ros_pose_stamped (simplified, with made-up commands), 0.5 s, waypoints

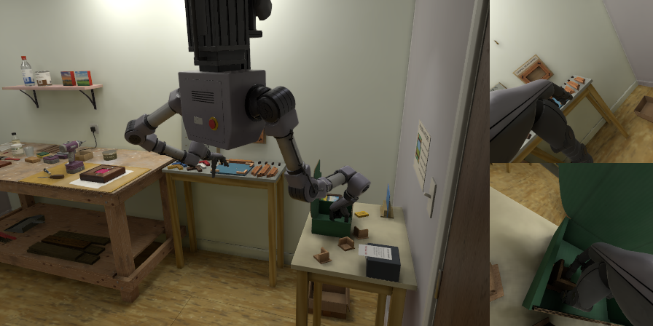R 445 -254 36, 8 -15 -98, -18 97 -17, 12, tips 15 26 124, 22 65 125, 5 43 70, -12 41 61, -27 38 56. L 319 430 173, 26 4 -97, -95 -17 -26, 96, tips 15 12 123, 26 -105 124, 5 -106 125, -16 -106 122, -40 -102 103. Base. Camera -806 -951 811, 65 68 -32, 71 -70 -4
right_pose: {position: {x: 0.4446, y: -0.2542, z: 0.0359}, orientation: {x: -0.095, y: 0.992, z: -0.080, w: 0.035}}
right_gripper: {position: 0.0125}
right_thumb: {thumb_x: 0.0153, thumb_y: 0.0264, thumb_z: 0.1242}
right_index: {index_x: 0.0220, index_y: 0.0647, index_z: 0.1254}
right_middle: {middle_x: 0.0050, middle_y: 0.0430, middle_z: 0.0695}
right_ring: {ring_x: -0.0115, ring_y: 0.0415, ring_z: 0.0611}
right_little: {little_x: -0.0271, little_y: 0.0375, little_z: 0.0561}
left_pose: {position: {x: 0.3193, y: 0.4300, z: 0.1729}, orientation: {x: -0.760, y: 0.637, z: -0.085, w: 0.100}}
left_gripper: {position: 0.0960}
left_thumb: {thumb_x: 0.0150, thumb_y: 0.0120, thumb_z: 0.1231}
left_index: {index_x: 0.0259, index_y: -0.1054, index_z: 0.1244}
left_middle: {middle_x: 0.0050, middle_y: -0.1062, middle_z: 0.1253}
left_ring: {ring_x: -0.0161, ring_y: -0.1063, ring_z: 0.1217}
left_little: {little_x: -0.0397, little_y: -0.1021, little_z: 0.1032}
base: {forward: 0.0000, left: 0.0000, turn_left: 0.000}

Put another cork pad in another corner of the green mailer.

right_pose: {position: {x: 0.4258, y: -0.2334, z: 0.0565}, orientation: {x: -0.120, y: 0.988, z: -0.080, w: 0.048}}
right_gripper: {position: 0.0189}
right_thumb: {thumb_x: 0.0154, thumb_y: 0.0225, thumb_z: 0.1242}
right_index: {index_x: 0.0230, index_y: 0.0704, index_z: 0.1255}
right_middle: {middle_x: 0.0050, middle_y: 0.0431, middle_z: 0.0732}
right_ring: {ring_x: -0.0115, ring_y: 0.0404, ring_z: 0.0656}
right_little: {little_x: -0.0272, little_y: 0.0379, little_z: 0.0595}
left_pose: {position: {x: 0.3193, y: 0.4296, z: 0.1737}, orientation: {x: -0.760, y: 0.637, z: -0.085, w: 0.100}}
base: {forward: 0.0000, left: 0.0001, turn_left: 0.000}
